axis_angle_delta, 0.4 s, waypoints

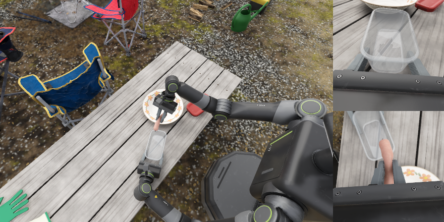R 644 55 598, -4 51 -86, 100 8 1, 16. L 579 200 491, 34 -86 -38, -93 -37 0, 78. Camera 408 404 1455, 24 -42 -88, -83 -56 4

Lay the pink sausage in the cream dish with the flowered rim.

right position: 5.0 -11.3 -3.9; rotation: 0.20 0.00 -0.98 18.7; gripper: 1.5
left position: 0.0 0.0 0.0; rotation: -0.90 0.44 -0.08 0.1; gripper: 7.0
